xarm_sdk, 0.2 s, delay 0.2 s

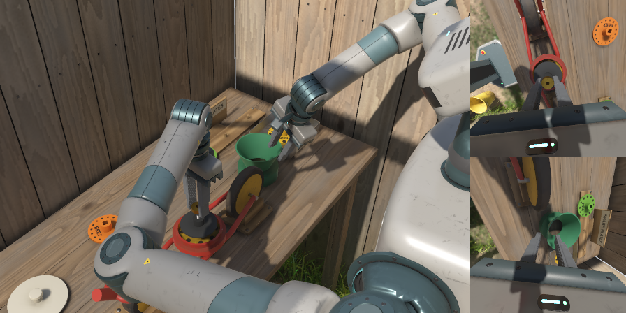R 540 -435 148, 35 -14 -92, 85 -36 38, 37. L 580 -110 187, 0 0 -100, 98 -21 0, 31. Base. Camera 44 583 1087, 40 -64 -65, -85 -53 0
right.set_servo_cartesian([540.1, -434.7, 147.5, 157.6, -0.3, 67.2])
right.set_gripper_position(246)
left.set_servo_cartesian([580.3, -109.7, 186.9, -179.9, -0.1, 77.9])
left.set_gripper_position(205)
base.move(0.0, 0.0, 0.0)

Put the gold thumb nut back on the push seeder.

right.set_servo_cartesian([540.1, -434.4, 147.9, 157.6, -0.3, 67.2])
left.set_servo_cartesian([581.1, -109.5, 172.7, -179.9, -0.2, 77.9])
left.set_gripper_position(0)
base.move(0.1, 0.0, 0.0)
